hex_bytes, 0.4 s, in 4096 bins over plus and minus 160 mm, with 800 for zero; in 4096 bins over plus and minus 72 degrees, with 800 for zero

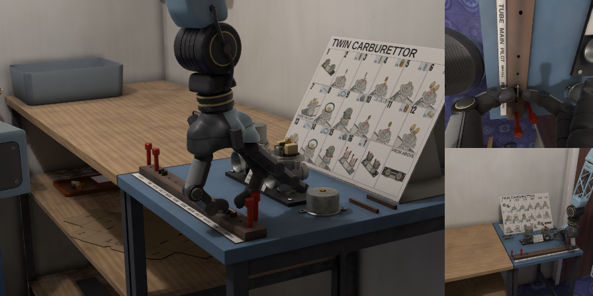R 6 402 1196, 12 99 6, 88 -13 45, 12, tips 0 -19 158, 30 124 158, 0 16 160, -30 122 159. Base. Camera 1232, -1 24 97, 100 3 0

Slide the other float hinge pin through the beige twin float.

8007FC836800800800EB1800800800800800800800800800800800800800800800
